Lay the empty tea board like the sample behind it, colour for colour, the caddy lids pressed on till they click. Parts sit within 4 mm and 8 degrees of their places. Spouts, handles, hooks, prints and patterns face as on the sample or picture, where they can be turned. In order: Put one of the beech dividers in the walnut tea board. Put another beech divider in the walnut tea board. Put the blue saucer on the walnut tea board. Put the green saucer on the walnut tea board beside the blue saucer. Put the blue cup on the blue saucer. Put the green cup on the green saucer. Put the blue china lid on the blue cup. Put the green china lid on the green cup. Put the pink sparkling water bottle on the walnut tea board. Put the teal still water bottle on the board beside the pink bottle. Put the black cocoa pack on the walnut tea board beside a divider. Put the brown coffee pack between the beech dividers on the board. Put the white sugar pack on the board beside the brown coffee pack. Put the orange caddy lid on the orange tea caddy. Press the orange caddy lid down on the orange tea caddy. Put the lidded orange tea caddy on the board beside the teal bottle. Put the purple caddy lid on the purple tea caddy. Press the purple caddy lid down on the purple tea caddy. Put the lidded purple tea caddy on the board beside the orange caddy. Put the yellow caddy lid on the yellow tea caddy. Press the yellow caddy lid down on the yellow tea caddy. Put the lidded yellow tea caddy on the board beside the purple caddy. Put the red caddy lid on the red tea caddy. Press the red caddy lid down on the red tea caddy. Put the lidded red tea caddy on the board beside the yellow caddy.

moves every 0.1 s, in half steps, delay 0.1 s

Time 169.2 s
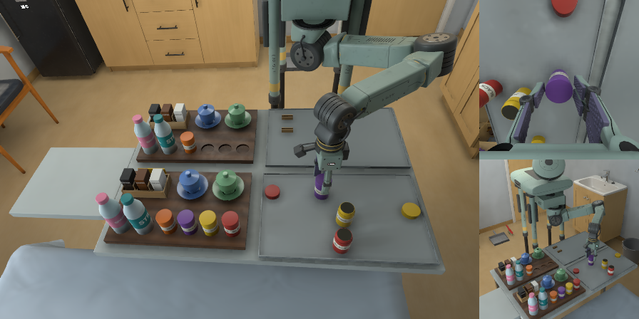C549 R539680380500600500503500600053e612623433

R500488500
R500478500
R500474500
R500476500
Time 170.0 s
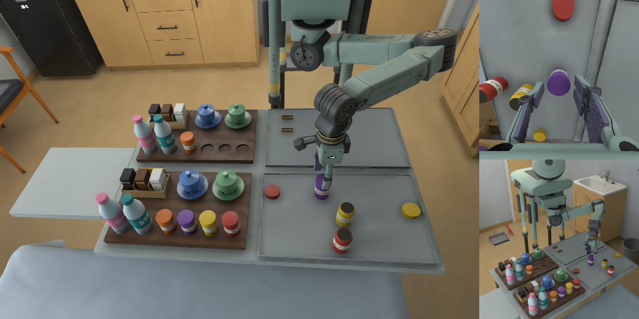C549 R539674381500600500503500600053e612620434

hold
R500500500500500500500
hold
hold
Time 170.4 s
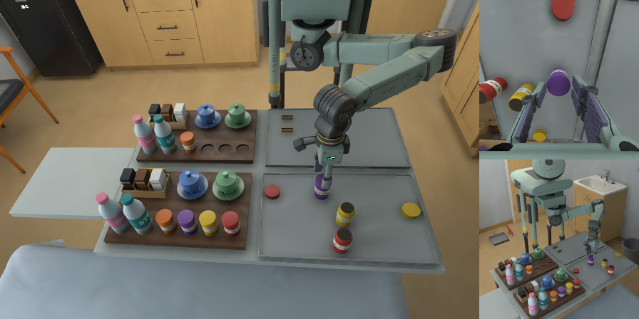C549 R539674381501600500503500600038e612620434

hold
hold
hold
hold
R500506500
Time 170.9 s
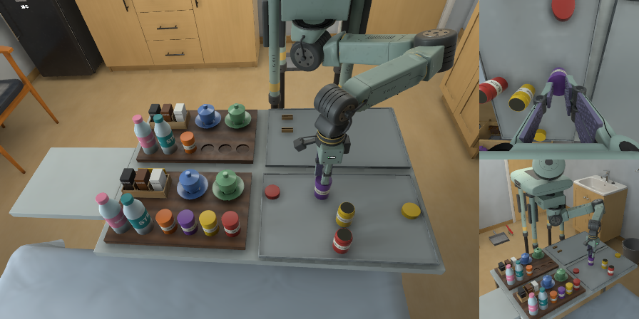C549 R539674381501600500503500600020e612620434

R500512500
R500518500
R500522500
R500528500
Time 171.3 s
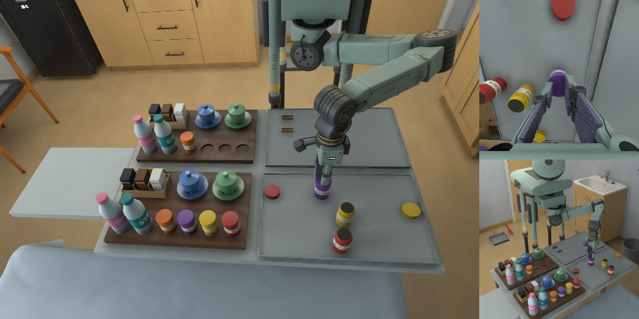C549 R539675381500600499503501600020e612621433

R502532499
R502532499
R502530499
R500522497
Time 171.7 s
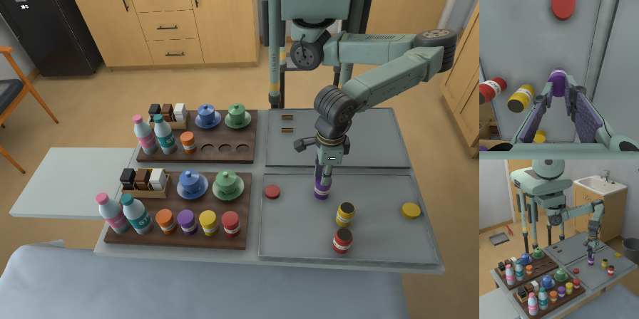C549 R539676381500600499503501600020e612621433

R499512498
R500502500
R500492500500500500537
R500492500
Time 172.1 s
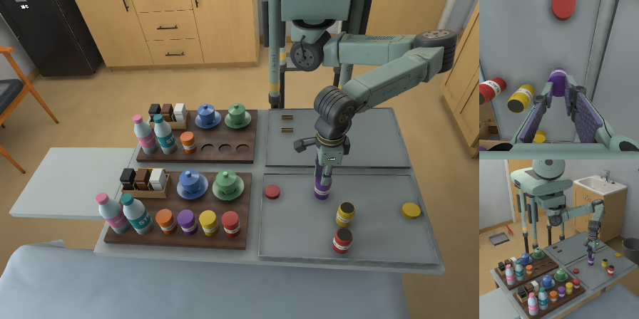C549 R539675381501600500503500600021e612620434

R500494500
hold
hold
hold
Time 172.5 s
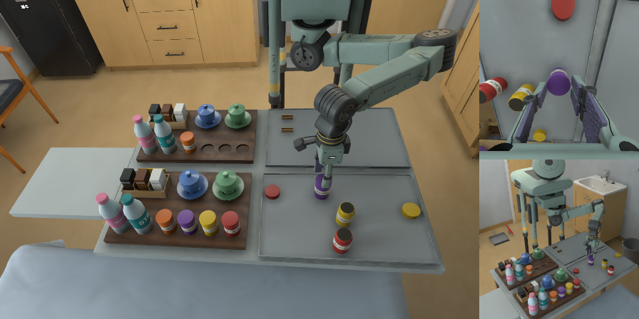C549 R539674381501600500503500600052e612620434

hold
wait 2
R500506500
R500512500
R500520500
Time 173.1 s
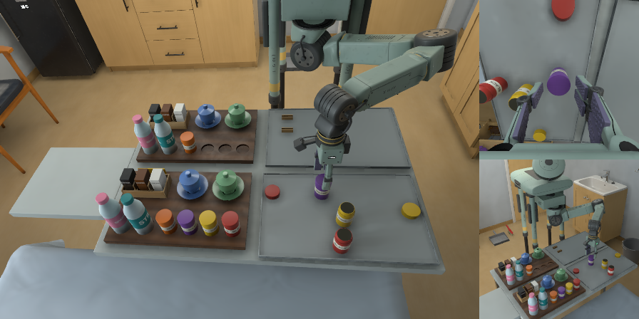C549 R539675381501600500503500600057e612621434

R500522500
R500516500
hold
hold
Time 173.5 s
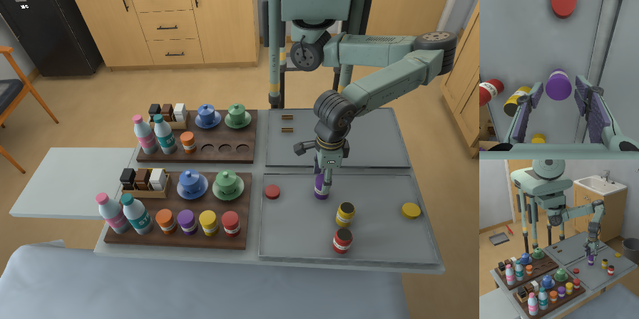C549 R539679381500600500503500600057e612622433

R500500500500500500471
hold
hold
hold
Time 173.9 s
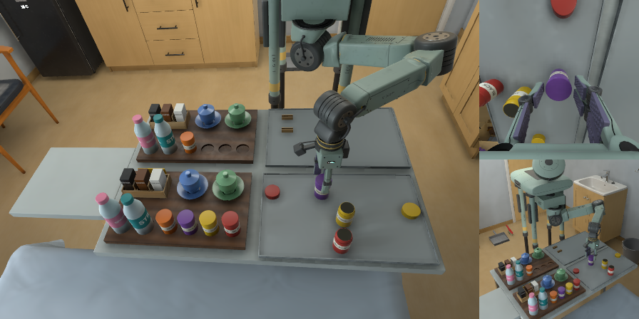C549 R539679381500600500503500600047e612622433

hold
R500500500
hold
hold
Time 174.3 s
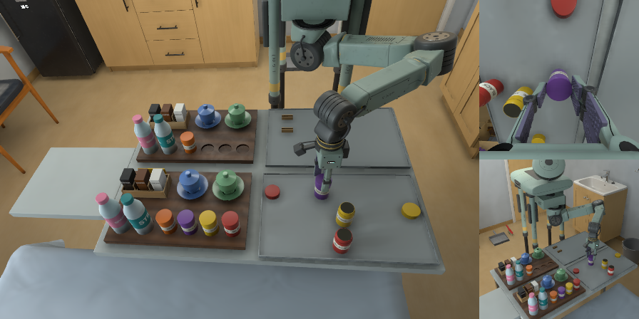C549 R539679381500600500503500600044e612622433

R500498500
R500494500
R500486500
R500474500
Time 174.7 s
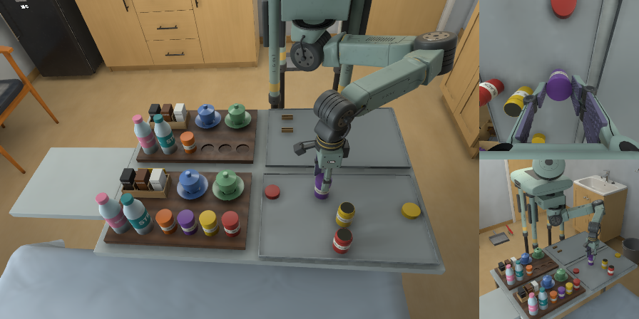C549 R539677381500600500503500600043e612621433

R500466500
R500470500
R500480500
R499490498
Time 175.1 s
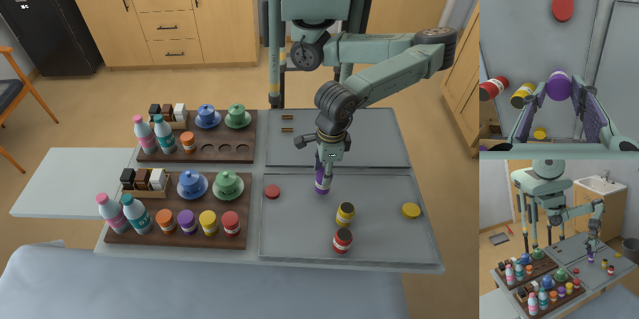C549 R539672381500600500503500600043e611619434

R499496498
hold
hold
R500486500
R498474501
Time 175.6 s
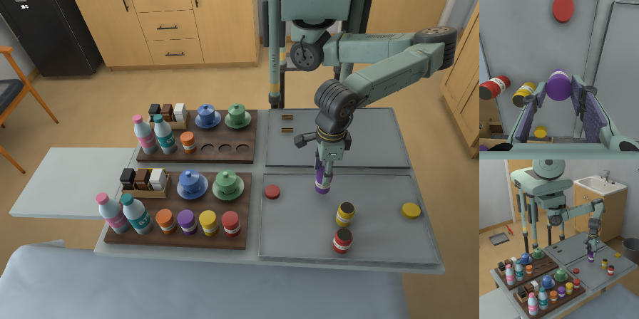C549 R539671381501600500503500600043e611618434

R489464508500504500500
R472466516500508500500
R447478529500514500500
R425494543500518500500
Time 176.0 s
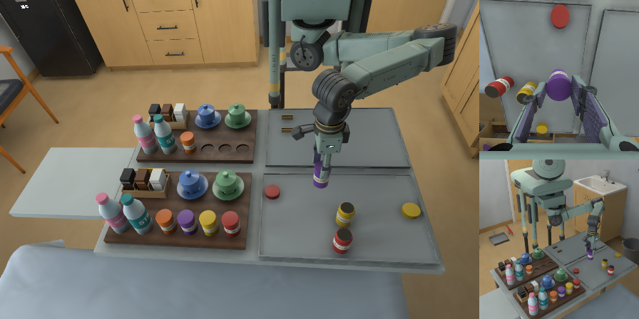C549 R535664383500600500507500600043e608615432

R411500551500522500500
R405502556501524502500
R405502556501524502500
R403502555501524502500
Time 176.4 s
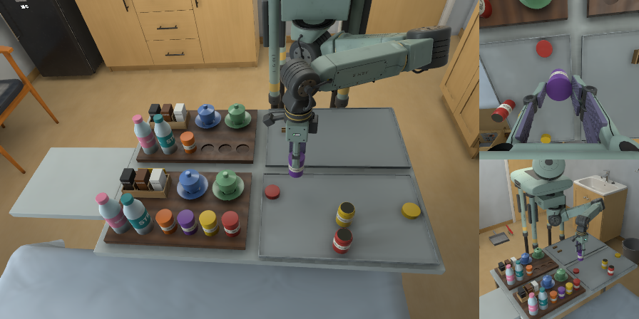C549 R516664394501600500523500597043e599612424

R403502555500524500500
R405502556500524500500
R405502556501524502500
R402502556501526502500e410514450
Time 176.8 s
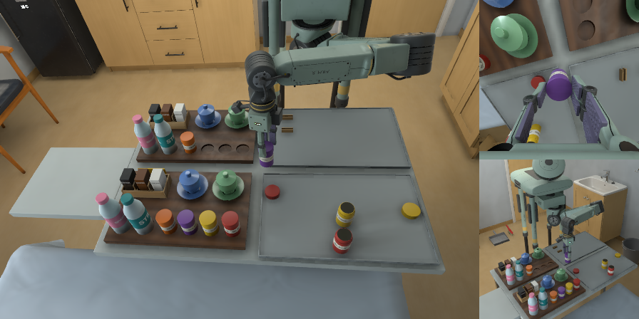C549 R496665406501600500540500592043e582609414

R405502553501526502500e405530449
R405502553501524502500e402520459
R405502556500524500500
R405502556500524500500
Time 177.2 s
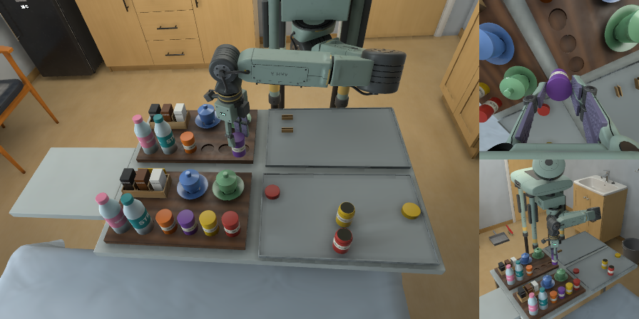C549 R475665417501600500556499583043e561612405

R405502556501524502500
R414506549501522502500
R434516539500518503500
R456528525498510501500
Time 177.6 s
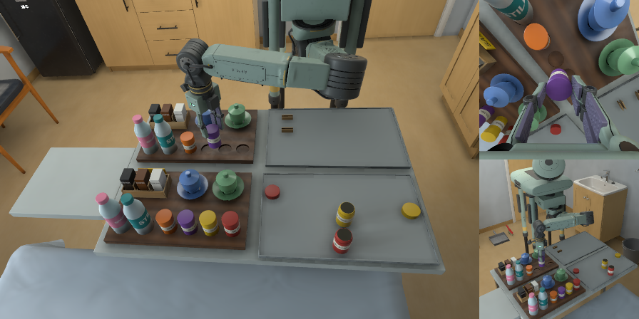C549 R456666428501600500569499572043e541612404

R478532511500504503500
R492528503501502502500
R502516499
R502506499
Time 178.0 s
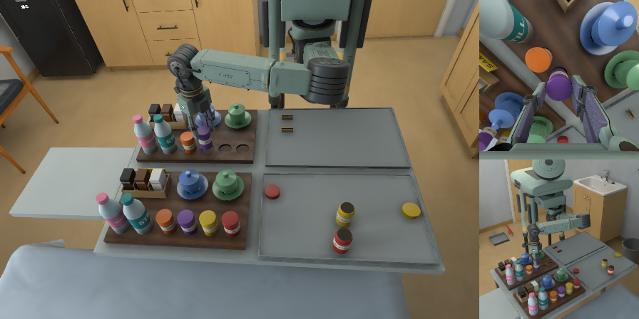C549 R452672431500600500572500570043e538615403

hold
hold
hold
R501512502
R501522502500498500500
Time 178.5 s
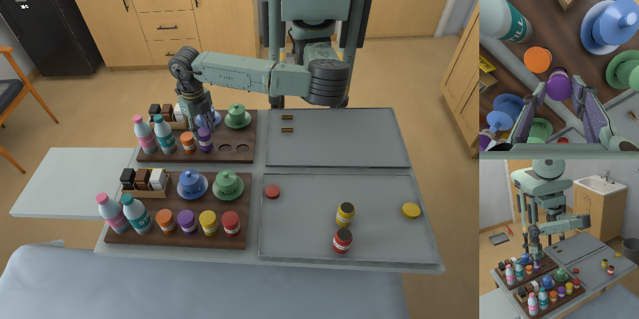C549 R452673431500600500572500570043e538615403

R501526502
R500520500500500500510
R500512500
hold
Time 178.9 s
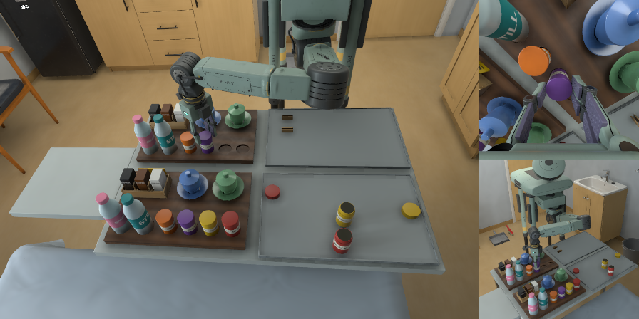C549 R452678431500600500571500570045e538617402

hold
R500496500
R500486500
R502474499500500500504
